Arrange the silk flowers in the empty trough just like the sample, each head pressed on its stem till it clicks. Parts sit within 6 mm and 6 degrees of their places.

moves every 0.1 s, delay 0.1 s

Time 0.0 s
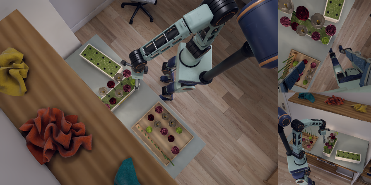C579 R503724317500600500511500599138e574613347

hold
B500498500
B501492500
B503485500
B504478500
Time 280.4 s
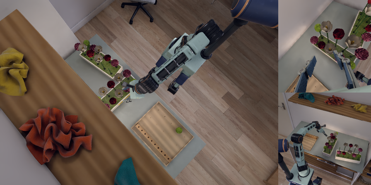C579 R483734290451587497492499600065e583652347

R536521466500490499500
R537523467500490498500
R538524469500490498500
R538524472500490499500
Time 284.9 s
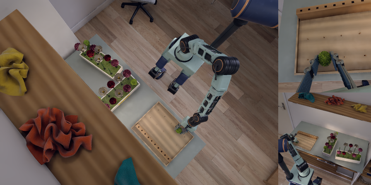C579 R580798231474591466420500560041e611674316

R500492500500500500497
R499483501
R494478504500501500500
R486478508500503500500
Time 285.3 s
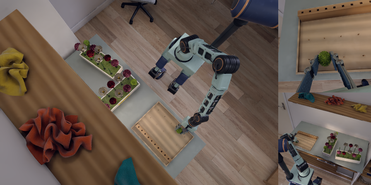C579 R580795231474590466420500560040e610672318

R474476514500505500500
R464473520500507500500
R458474523500507500500
R456477524500506500500
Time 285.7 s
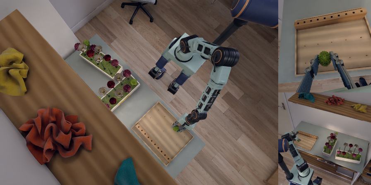C579 R570784237472590468425500566040e605665325

R456479524501506500500
R454479525501507500500
R455481525500507500500
R455482525500507500500
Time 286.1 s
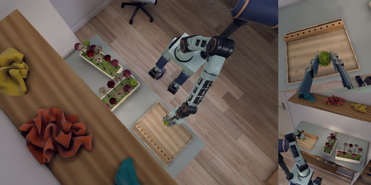C579 R550774248469591471431500573040e596658334

R454480525501507500500
R455480524501507500500
R455478524500508501500
R455477524500508501500
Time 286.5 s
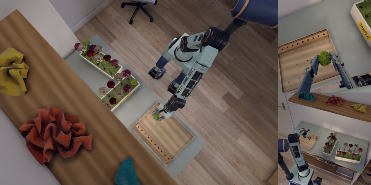C579 R531766259467591474439500579040e589654341

R457475524500508501500
R459473524500508500500
R461472525501507500500
R460470525501507501500
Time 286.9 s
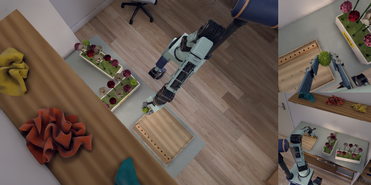C579 R512755270464591478449501586040e585651348

R462469526500508501500
R465469526500508500500
R465468528500508500500
R465469529500507501500
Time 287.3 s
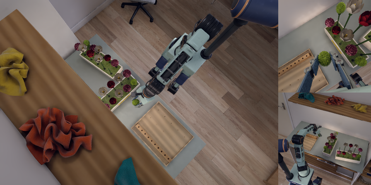C579 R496741282462591483459500591040e581650353

R465469532500507501500
R466471534500507500500
R468476534500507500500e495500500
R466479538501508501500
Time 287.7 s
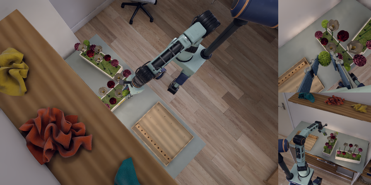C579 R481728296460591486469501595040e579650356

R468485539501507501500
R467491543500507500500
R468499544500506500500
R469507545500506501500
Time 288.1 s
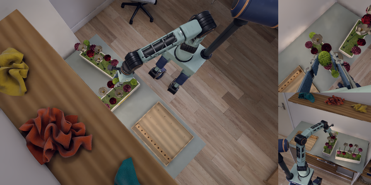C579 R467721313459591491480500598040e575650356

R471515543500506501500
R473522541500506500500
R476532538501505500500
R479537534501505501500
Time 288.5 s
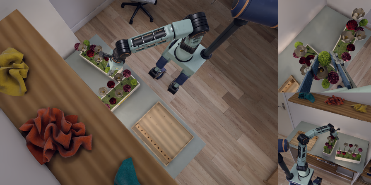C579 R454727333458591495488501599040e568652356

R484539527500504501500
R489540519500502500500
R494532510500501500500
R498521504
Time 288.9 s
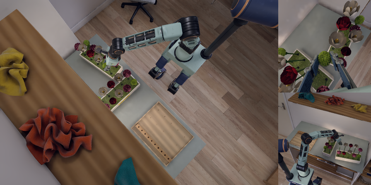C579 R447744345458591497494500600040e560655354

R500510501
hold
hold
R500500500
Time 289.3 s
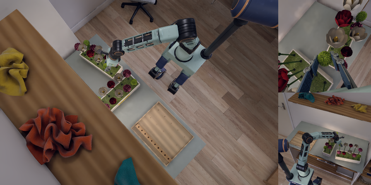C579 R446750346458591497494500600044e558656353

R500501500500500500492
R501504501
R502508502
R501508502
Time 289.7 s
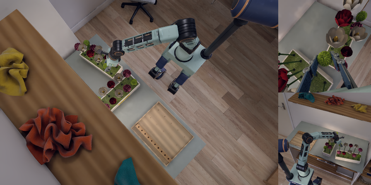C579 R446750346458591497494500600046e558656353

R500507501
R500508500
R500509500
hold
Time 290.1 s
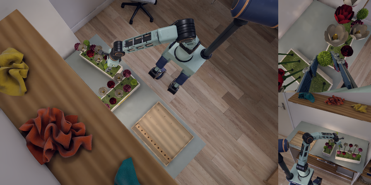C579 R447754347458591497494500600046e557656352

hold
R501500499
hold
hold
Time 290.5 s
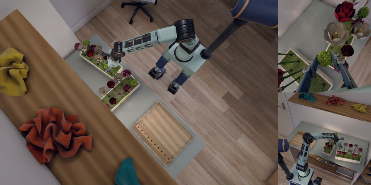C579 R447755347458591497494500600046e557657352

hold
R500505500
R500509500
R500509500
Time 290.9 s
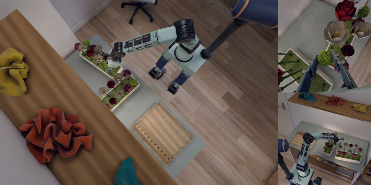C579 R447757346458591497494500600046e556657352

R501509500
R500510500
R501509500
R501505499
R501501499
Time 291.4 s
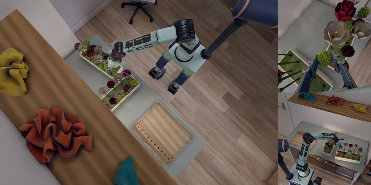C579 R447757347457590497494500600046e556657352

R501495500
R500490500
R500491500
hold
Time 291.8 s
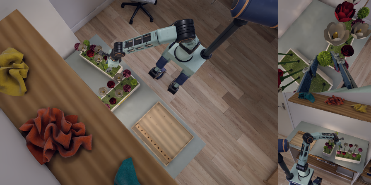C579 R447755347458591497494500600046e557657352

hold
hold
R500505500
R500510500500500500516
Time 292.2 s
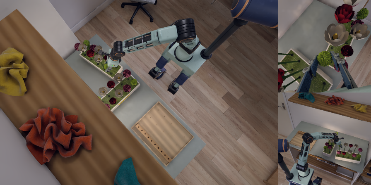C579 R447754346458591497494500600046e557656353

R500509500
R500503500
hold
hold
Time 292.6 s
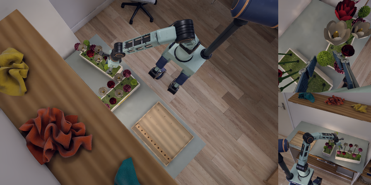C579 R447757346458591497494500600063e556657352

hold
R507493501
R513486501
R518482502
R520481505
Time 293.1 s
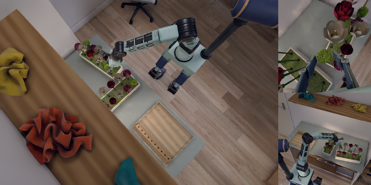C579 R450754347458591497494500600063e560655354

R526479512
R531478517500500500534
R535480514
R534484507501500499538
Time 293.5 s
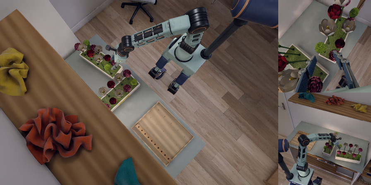C579 R459746350457590497494500600063e572649363

R527489502
R518492500
R510496499
R504499499500500500500
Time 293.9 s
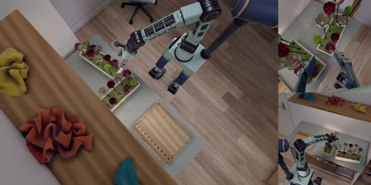C579 R473740353458591498494500600076e582646376

R500501499
hold
hold
hold
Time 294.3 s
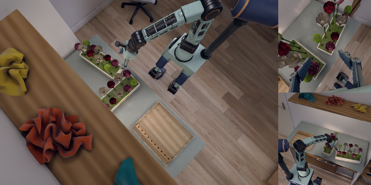C579 R474739353458591498494500600101e583646376

R493497501500500500496
R485493502500500500484
R475487504500500501500
R468482506500500502470
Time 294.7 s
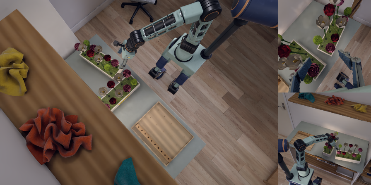C579 R471738353458591498494500600101e581646374

R463478506499500505500
R461480506499500508500
R462486506499500510500
R466496504500500509500e487505486
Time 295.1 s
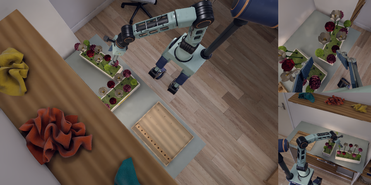C579 R455729356452587497494500600081e574648366

R474502502500500507500e489505487
R484505500500500505500
R493503501
hold
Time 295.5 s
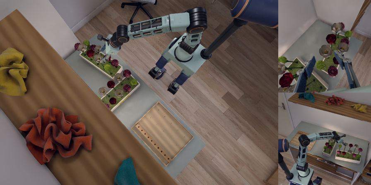C579 R444729357443582497494500600071e569650361

R500500500
hold
R500501500
R497506501
R493513501
